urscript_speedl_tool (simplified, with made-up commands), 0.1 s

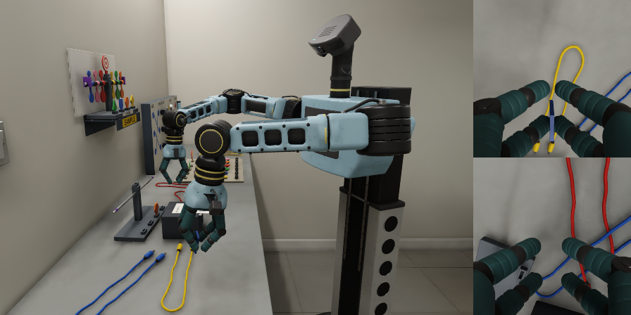R -235 370 1166, -5 100 -7, 94 7 33, 18, tips 19 -17 131, 19 16 131, -19 16 131, -19 -17 131. L -80 331 620, -18 98 3, -95 -17 -27, 4, tips 19 10 131, 19 -10 131, -19 -7 130, -19 7 130. Base. Camera 470, 0 24 97, 100 0 0

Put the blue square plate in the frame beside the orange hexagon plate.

right: speedl(in_tool([-0.006, 0.001, -0.001, 0.00, 0.00, 0.00]), a=5)
right: rq_move(215)
right: set_thumb([0.000, 0.000, 0.000])
right: set_index([0.000, 0.000, 0.000])
right: set_middle([0.000, 0.000, 0.000])
right: set_ring([0.000, 0.000, 0.000])
left: speedl(in_tool([0.006, -0.001, 0.001, 0.00, -0.03, 0.00]), a=5)
left: rq_move(247)
left: set_thumb([0.000, 0.000, 0.000])
left: set_index([0.000, 0.000, 0.000])
left: set_middle([0.000, 0.000, 0.000])
left: set_ring([0.000, 0.000, 0.000])
set_base([0.002, -0.121, -0.30])
